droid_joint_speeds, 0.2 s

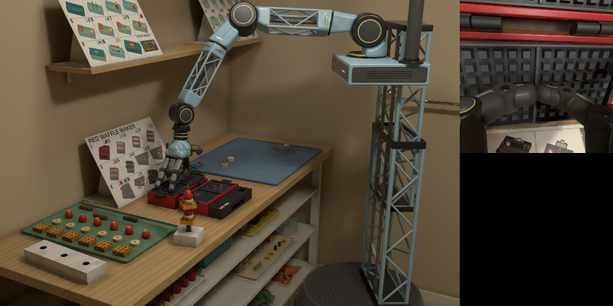R joints 6 81 25 74 -38 29 -30, 822 148 67, 6 12 -99, 47 87 13, 0, tips 0 -11 159, 30 95 176, 0 8 162, -30 106 172. Torso joints 842. Camera 612 2224 825, 0 -96 -29, -100 0 0

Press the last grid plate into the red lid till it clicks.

[0.00, 0.03, -0.01, -0.02, 0.00, -0.01, -0.01, 1.00, 0.000, 0.000, 0.000, 0.000, 0.000, 0.000, 0.000, 0.000, 0.000, 0.000, 0.000, 0.000, 0.000]
